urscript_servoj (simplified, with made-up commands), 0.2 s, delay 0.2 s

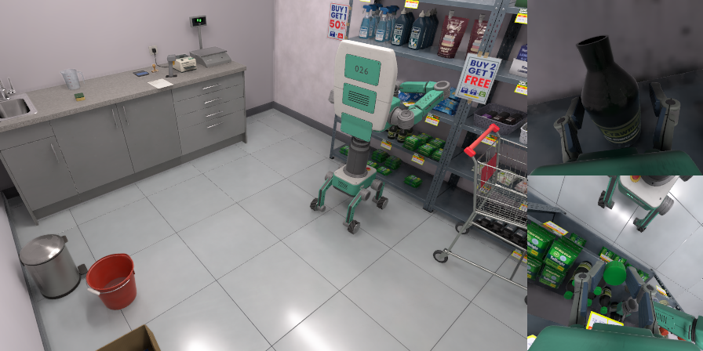R joints 113 15 80 114 109 78 -101, 355 -17 810, 0 0 -100, -29 96 0, 33. L joints 73 14 49 50 -24 41 147, 791 218 553, 97 -9 -22, -9 -100 0, 94. Torso joints 103. Base. Camera -2103 -1137 1955, 56 60 -57, 73 -69 0
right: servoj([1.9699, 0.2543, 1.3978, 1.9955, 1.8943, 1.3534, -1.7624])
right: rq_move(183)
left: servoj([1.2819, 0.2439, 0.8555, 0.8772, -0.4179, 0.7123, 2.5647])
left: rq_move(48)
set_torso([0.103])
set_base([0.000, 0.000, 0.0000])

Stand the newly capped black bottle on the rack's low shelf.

right: servoj([1.9102, 0.2590, 1.4529, 1.9936, 1.8546, 1.4134, -2.4026])
right: rq_move(254)
left: servoj([1.2720, 0.2303, 0.8580, 0.8416, -0.4250, 0.6944, 2.5769])
left: rq_move(132)
set_base([0.000, 0.000, -0.0001])
